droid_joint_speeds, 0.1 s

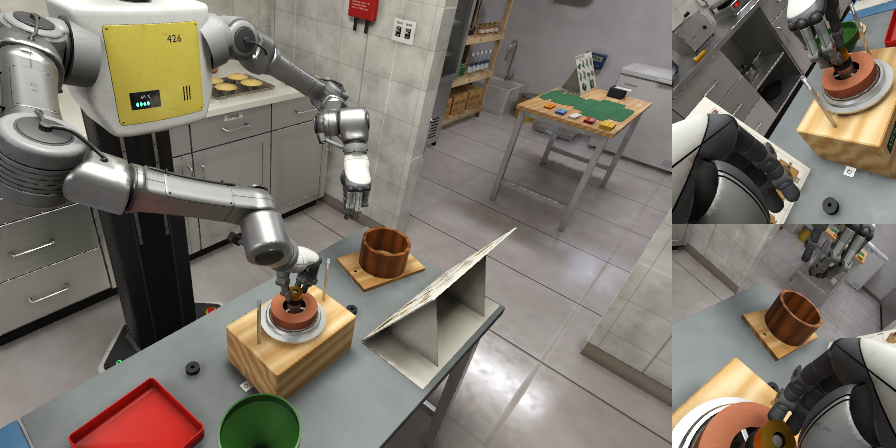R joints 76 36 -92 92 106 -35 -39, 602 17 216, 1 0 -100, -12 99 0, 26, tips 15 30 134, 26 72 135, 7 72 135, -11 47 60. L joints 7 61 -24 133 48 -63 18, 500 296 264, 0 0 -100, -82 57 0, 25, tips 15 -30 134, 25 -71 135, 7 -71 135, -11 -44 71. Torso joints 888. Base. Camera 1099 -468 865, -53 64 -56, 72 69 10

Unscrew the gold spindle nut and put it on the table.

[-0.14, -0.51, 0.63, -0.99, 0.67, -1.63, -2.22, 0.90, 0.000, 0.000, 0.000, 0.000, 0.000, 0.000, 0.000, 0.000, 0.000, 0.000, 0.000, 0.000, 0.00, 0.01, 0.01, 0.00, 0.01, 0.00, 0.00, 0.75, 0.000, 0.000, 0.000, 0.000, 0.000, 0.000, 0.000, 0.000, 0.000, 0.000, 0.000, 0.000, -0.003, 0.000, 0.000, 0.00]
